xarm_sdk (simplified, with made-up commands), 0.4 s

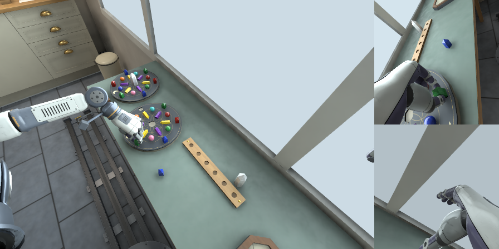R 641 -63 395, 0 0 -100, 100 0 0, 96, tips 15 -12 123, 21 106 124, 4 106 125, -13 107 122, -28 104 102. L 321 437 41, 4 -5 -100, -52 85 -7, 3, tips 16 -35 125, 15 -63 125, 7 -44 66, -10 -42 59, -22 -40 54. Camera 276 11 632, 35 49 -79, 81 -59 -1
right.set_servo_cartesian([640.8, -63.0, 395.2, -180.0, 0.0, 90.0])
right.set_gripper_position(850)
right.move_thumb(14.9, -12.0, 123.1)
right.move_index(21.1, 105.6, 124.2)
right.move_middle(3.9, 106.3, 125.3)
right.move_ring(-12.6, 106.7, 121.6)
right.move_little(-28.1, 104.4, 102.2)
left.set_servo_cartesian([320.7, 436.6, 40.9, -176.1, 0.4, -148.8])
left.set_gripper_position(29)
left.move_thumb(15.5, -35.3, 124.9)
left.move_index(15.5, -63.4, 125.2)
left.move_middle(6.6, -44.0, 66.4)
left.move_ring(-9.9, -41.5, 58.7)
left.move_little(-21.6, -40.2, 53.5)

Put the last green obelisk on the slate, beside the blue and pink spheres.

right.set_servo_cartesian([640.9, -62.8, 395.3, -180.0, 0.0, 90.0])
left.set_servo_cartesian([319.2, 436.9, 46.8, -176.2, 0.3, -148.8])
left.set_gripper_position(5)
left.move_thumb(16.9, -41.9, 123.3)
left.move_index(16.3, -57.3, 123.8)
left.move_middle(6.5, -43.9, 66.3)
left.move_ring(-10.2, -40.9, 59.3)
left.move_little(-21.2, -40.2, 53.5)
